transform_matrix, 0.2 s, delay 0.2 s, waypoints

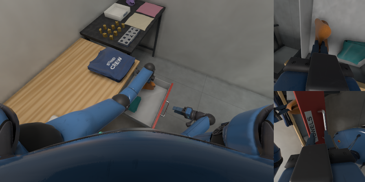R 342 -304 761, 46 70 -55, -26 -49 -83, 34. L 590 -102 790, 17 -8 -98, -87 45 -19, 9. Base. Head 0 63. Camera 94 0 1572, 45 0 -89, 0 -100 0
right matrix: 0.850 -0.258 0.459 0.342 -0.524 -0.490 0.696 -0.304 0.045 -0.833 -0.552 0.761; gripper: 0.034
left matrix: -0.455 -0.874 0.171 0.590 -0.890 0.447 -0.083 -0.102 -0.004 -0.190 -0.982 0.790; gripper: 0.009
base: 0.000 0.000 0.000
head: 0.001 1.098

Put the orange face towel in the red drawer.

right matrix: 0.852 -0.254 0.459 0.342 -0.522 -0.495 0.695 -0.304 0.050 -0.831 -0.554 0.761
left matrix: -0.450 -0.869 0.206 0.577 -0.893 0.438 -0.103 -0.095 -0.001 -0.231 -0.973 0.776; gripper: 0.001
base: 0.000 0.000 -0.001
head: 0.005 1.099
